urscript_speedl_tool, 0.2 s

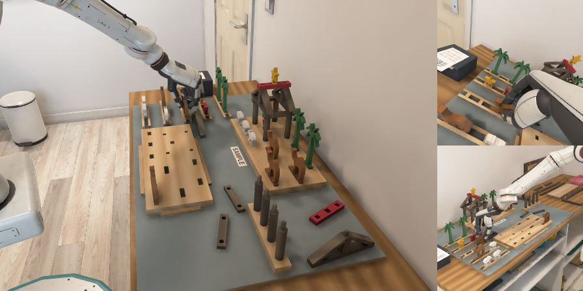R -126 548 1137, -4 98 17, 98 0 22, 10, tips 21 49 177, 34 79 179, 8 81 178, -14 57 93, -30 55 85. Base. Camera 630, -1 54 84, 100 1 0

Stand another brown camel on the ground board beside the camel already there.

speedl(in_tool([0.003, 0.001, -0.024, 0.00, 0.00, 0.00]), a=5)
rq_move(255)
set_thumb([0.000, -0.009, 0.000])
set_index([0.000, 0.005, -0.002])
set_middle([0.000, -0.007, 0.000])
set_ring([0.000, 0.000, 0.000])
set_little([0.000, 0.000, 0.000])
set_base([0.000, 0.000, 0.00])
